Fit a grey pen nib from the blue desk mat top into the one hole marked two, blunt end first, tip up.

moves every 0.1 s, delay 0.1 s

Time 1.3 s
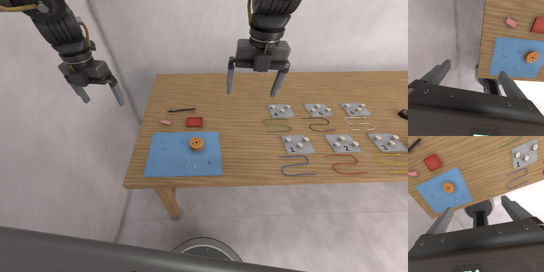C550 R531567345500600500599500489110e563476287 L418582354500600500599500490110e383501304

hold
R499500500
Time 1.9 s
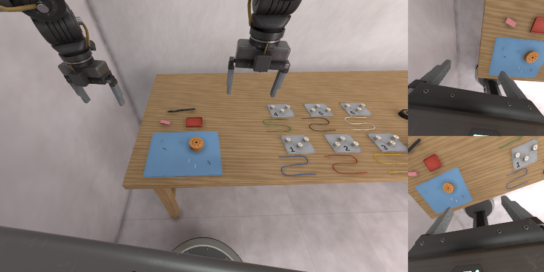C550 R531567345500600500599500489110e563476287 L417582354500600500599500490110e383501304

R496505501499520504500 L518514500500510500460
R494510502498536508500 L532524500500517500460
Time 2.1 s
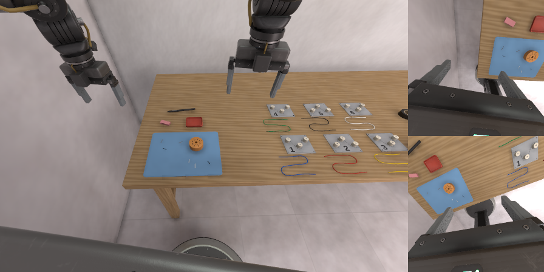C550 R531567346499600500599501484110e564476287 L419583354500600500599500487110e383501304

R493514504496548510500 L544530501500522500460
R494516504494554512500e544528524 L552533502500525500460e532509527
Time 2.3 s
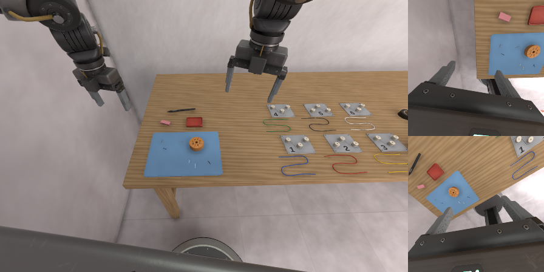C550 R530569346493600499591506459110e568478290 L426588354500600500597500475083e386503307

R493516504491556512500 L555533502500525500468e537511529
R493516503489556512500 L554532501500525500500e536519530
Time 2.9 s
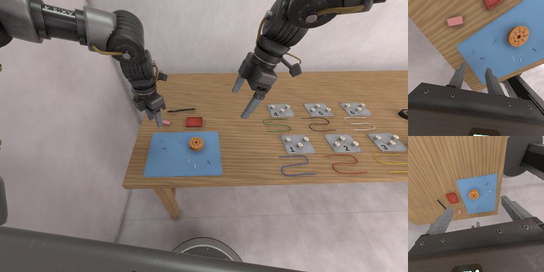C550 R525578348468595498502498400110e590495302 L456608355500600499572500430044e407512324

R493515504478552511500 L539547501500528500500
R492516504475551511500 L528546500500523500500e531526515
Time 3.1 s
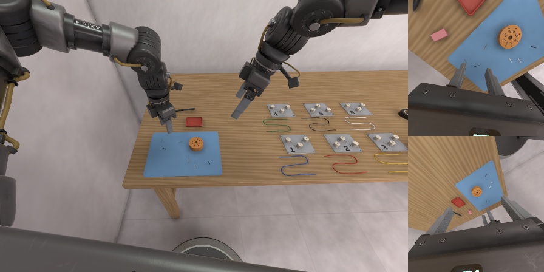C550 R524581349460592497468484407110e595502304 L464616355499600500557500418044e414516328

R491515504473550511500 L515536501500513499500
R491516503472548511500 L505521501
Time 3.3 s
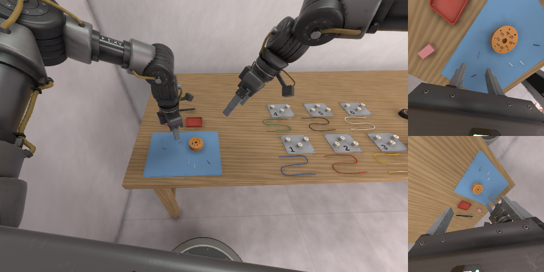C550 R522584350453588497441466427110e600510307 L469625355499600500545500411044e421522332

R492515503471547510500e520538505 L500509500
R492515503469545510500e517537504
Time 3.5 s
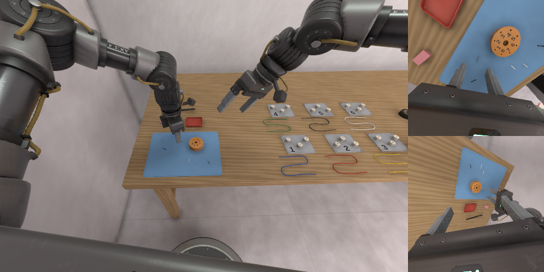C550 R521587350446584496425450456110e604518308 L470628356500600500543500410044e423525333

R492514503467543510500
R491514503467540510500
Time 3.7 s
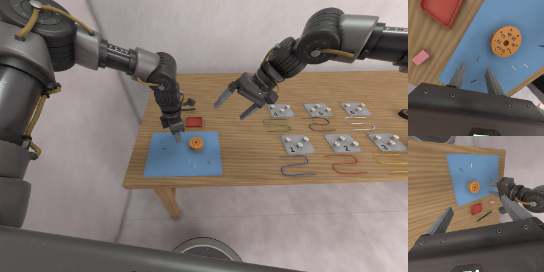C550 R519590351440580496421440491110e607525310 L470629356500600500543500410044e423526333

R491514503467538510500 L500500500
R492513502467535510500
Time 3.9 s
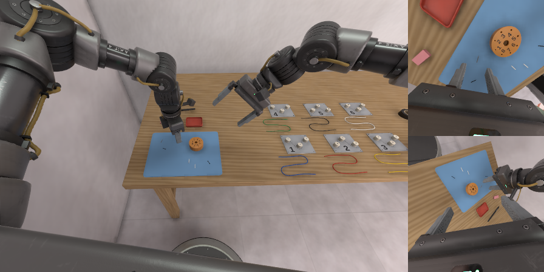C550 R517593352434575496427437525110e609532310 L470629356500600500544500410044e423526333

R492512501467532509500
R492512501467529508500
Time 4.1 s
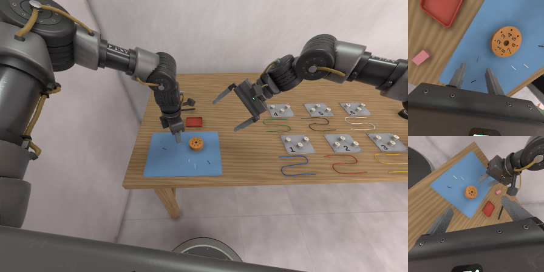C550 R516596352428569496440441555110e611540310 L470629356500600500544500410044e423526333

R492511502468527508500
R492511502469525507500
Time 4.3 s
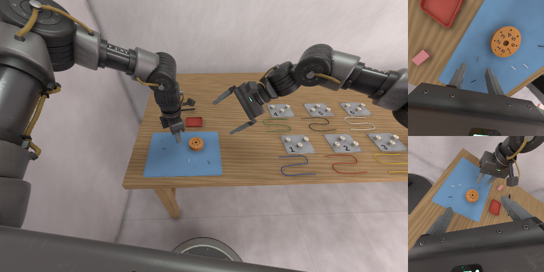C550 R514598352424565495455453576110e612547310 L470629356500600500544500410044e423526333

R493510501470523507500
R493509500472520506500e500524499
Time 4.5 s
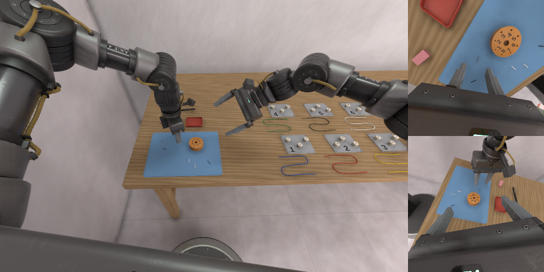C550 R513600353420560495471469590110e613553310 L470629356500600500544500410044e423526333

R493509500473518506500e500523497
R490510500479514505500e497519500
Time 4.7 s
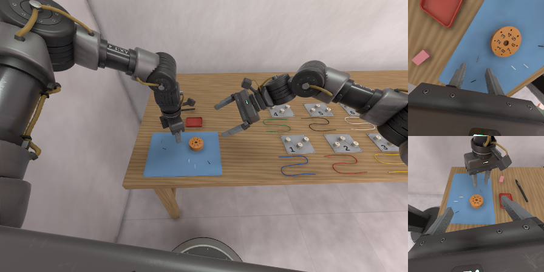C550 R512602353418556495484486598110e613558310 L470629356500600500544500410044e423526333

R486515499
R487513500
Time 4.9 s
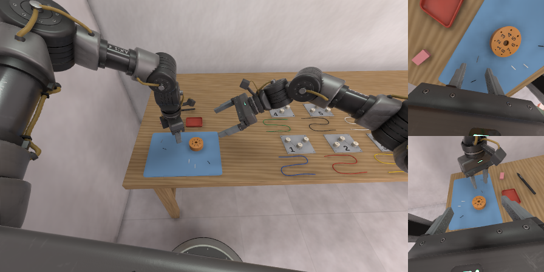C550 R510604353415553495493499600110e613562309 L470629356500600500544500410044e423526333

R492509500500500500500
hold
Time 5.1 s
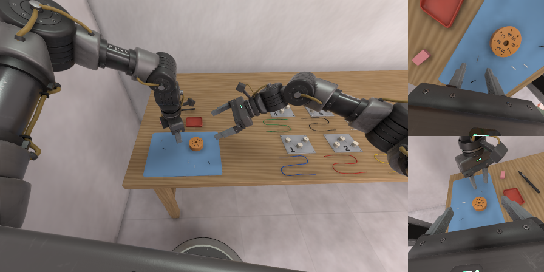C550 R507607353415553495494500600110e611565310 L470629356500600500544500410044e423526333

hold
hold
L500505499500500500473
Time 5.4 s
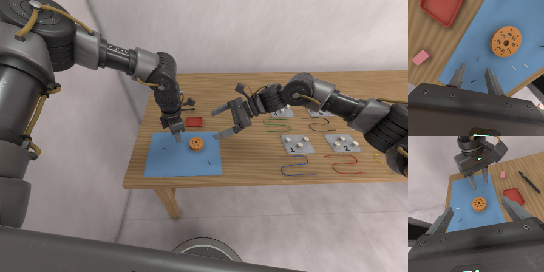C550 R507607353415553495494500600110e610565310 L470629356500600500544500410044e423526333

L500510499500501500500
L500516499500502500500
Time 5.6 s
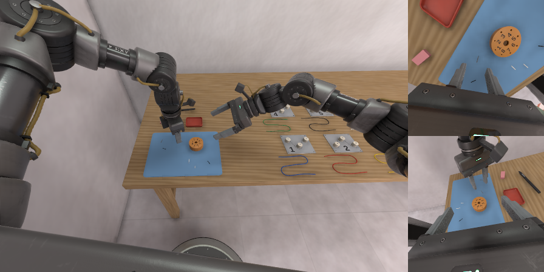C550 R507607353415553495494500600110e610565310 L470629356500600500544500410044e423526333

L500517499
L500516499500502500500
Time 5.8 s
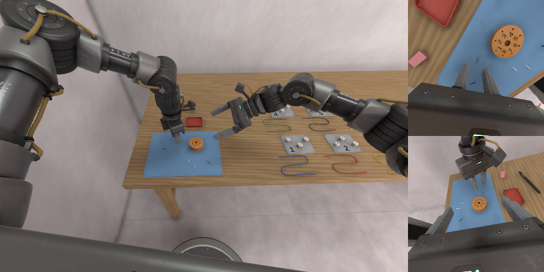C550 R507607353415553495494500600110e610565310 L470632355500600500543500410023e423528334

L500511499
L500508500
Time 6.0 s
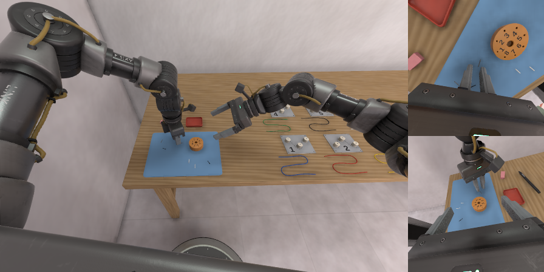C550 R507607353415553495494500600110e610565310 L470635355500600500542500409017e424531334

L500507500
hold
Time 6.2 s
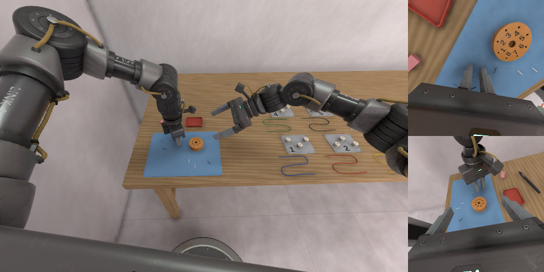C550 R507607353415553495494500600110e610565310 L470637355500600500541500409017e424532335

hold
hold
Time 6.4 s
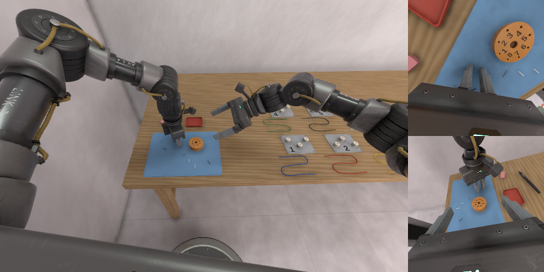C550 R507607353415553495494500600110e610565310 L470638355500600500541500409017e424533335

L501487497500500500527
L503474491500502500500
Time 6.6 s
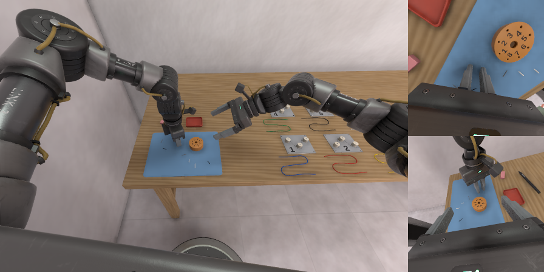C550 R507607353415553495494500600110e610565310 L470638355500600500541500409017e424533335

L508473475500505500500e499475494
L511484459500508500500
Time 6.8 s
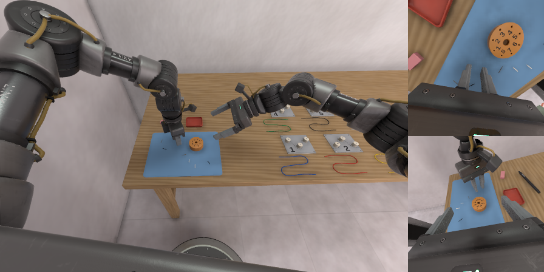C550 R507607353415553495494500600110e610565310 L471632353500600500540500408029e423529334

L512493459500508500500
L508496472500506500500
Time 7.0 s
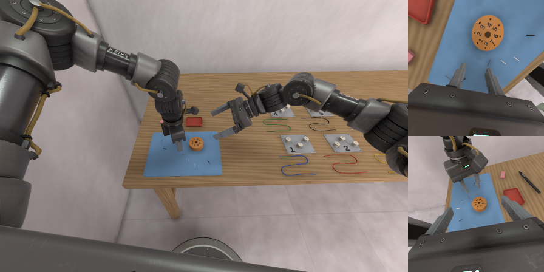C550 R507607353415553495494500600110e610565310 L474629345500600500534500406044e424525333

L504498487
hold
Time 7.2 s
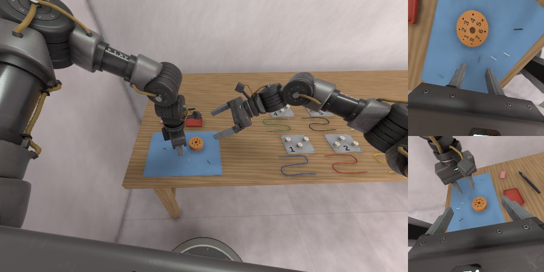C550 R507607353415553495494500600110e610565310 L475629340500600501531500405044e424524333

hold
hold
L500505499500500500473
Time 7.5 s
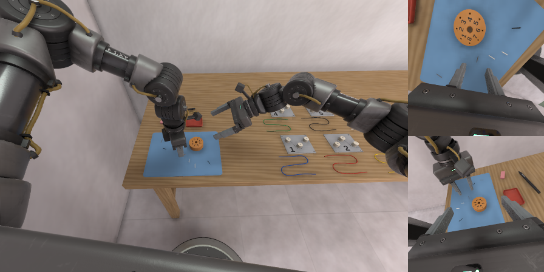C550 R507607353415553495494500600110e610565310 L475629339500600500531500405044e425524333

L500510499
L500515499
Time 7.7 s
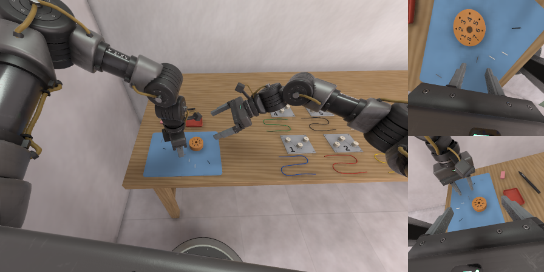C550 R507607353415553495494500600110e610565310 L475630339500600500531500405042e425524333

L500517499
L500515499
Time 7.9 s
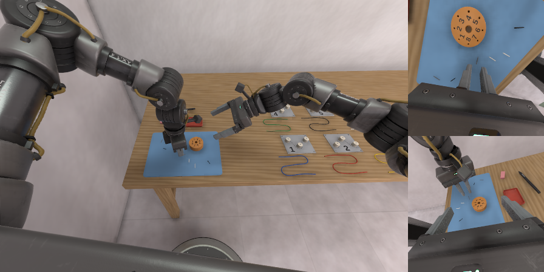C550 R507607353415553495494500600110e610565310 L475633339500600500531500405017e425527334

L500512499
L500508500
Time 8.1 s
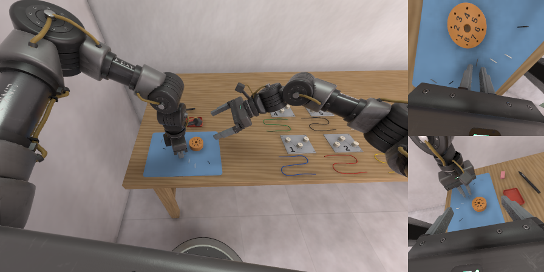C550 R507607353415553495494500600110e610565310 L475636339500600500531500405017e426529334

L500507500
hold
